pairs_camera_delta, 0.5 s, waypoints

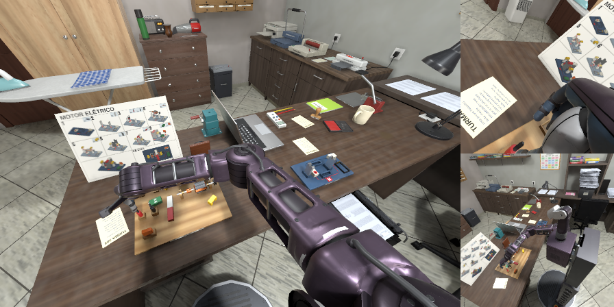R -324 165 527, -10 78 62, -79 -44 43, 24, tips 13 14 105, 13 65 105, 6 37 62, -8 34 55, -18 33 50. Base. Head -13 46. Camera 614, 0 -70 -72

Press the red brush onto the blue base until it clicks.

position x=+1 y=-2 z=+3 rotation rx=-0.3 ry=-0.1 rz=+0.1 grip=-1 thumb thumb_x=+0 thumb_y=+0 thumb_z=+0 index index_x=+0 index_y=+0 index_z=+0 middle middle_x=+0 middle_y=+0 middle_z=+0 ring ring_x=+0 ring_y=+0 ring_z=-1 little little_x=+0 little_y=+0 little_z=+0 | base forward=+1 left=-1 turn_left=-0.1
